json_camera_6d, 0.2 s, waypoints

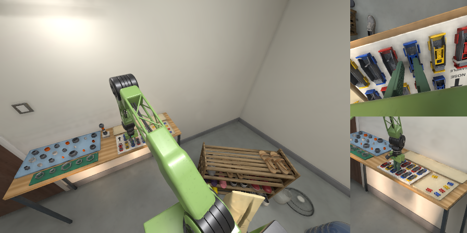R -408 257 1158, -1 79 61, -90 26 -36, 22. Base. Camera 931, 0 -79 -61
{"arm": {"position": [-0.408, 0.257, 1.158], "rotation": [0.445, 0.550, -0.707, -0.895, 0.263, -0.359], "gripper": 0.022}, "base": [0.000, 0.000, 0.000]}

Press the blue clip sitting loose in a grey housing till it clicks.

{"arm": {"position": [-0.406, 0.271, 1.167], "rotation": [0.447, 0.543, -0.711, -0.895, 0.271, -0.355], "gripper": 0.023}, "base": [0.000, 0.000, 0.000]}
